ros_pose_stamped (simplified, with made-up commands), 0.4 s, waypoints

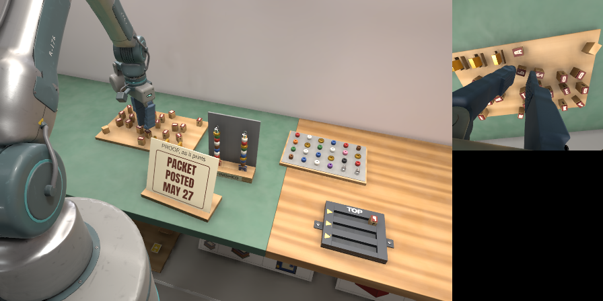R 612 -20 68, 0 0 -100, 67 74 0, 23. Base. Camera -249 -298 686, 76 0 -65, 2 -100 2
pose: {position: {x: 0.6122, y: -0.0202, z: 0.0682}, orientation: {x: -0.360, y: -0.933, z: 0.000, w: 0.002}}
gripper: {position: 0.0230}
base: {forward: 0.0000, left: 0.0000, turn_left: 0.000}

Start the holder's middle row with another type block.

pose: {position: {x: 0.6112, y: -0.0208, z: 0.0603}, orientation: {x: -0.359, y: -0.933, z: 0.000, w: 0.002}}
base: {forward: 0.0001, left: -0.0002, turn_left: 0.000}
